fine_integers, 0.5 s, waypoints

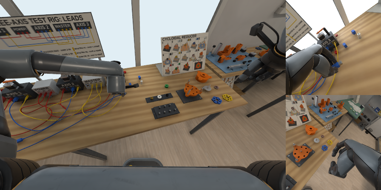R 421 -399 283, -1 25 -97, 41 -88 -23, 6, tips 17 30 107, 25 62 109, 6 44 75, -13 40 66. L 520 137 82, 6 -1 -100, -93 -37 -5, 10, tips 16 -32 123, 25 -58 124, 6 -58 124, -14 -43 56. Base. Camera 129 1 556, 62 0 -78, 1 -100 0
42143,-39912,28314,-28313,-6100,-600,602,1735,3021,10742,2528,6161,10898,560,4386,7472,-1310,4010,6642,51970,13664,8211,-25794,17410,-809,993,1621,-3182,12324,2450,-5806,12430,560,-5844,12437,-1359,-4315,5602,0,0,0

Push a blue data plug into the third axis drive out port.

41956,-39959,28372,-28311,-6103,-634,598,1774,2969,10753,2537,6154,10902,560,4388,7400,-1316,4016,6631,51821,13672,8402,-25777,17403,-836,34,2041,-5979,11152,2347,-4472,11931,560,-4592,11803,-1340,-4326,5605,4620,-75,-286
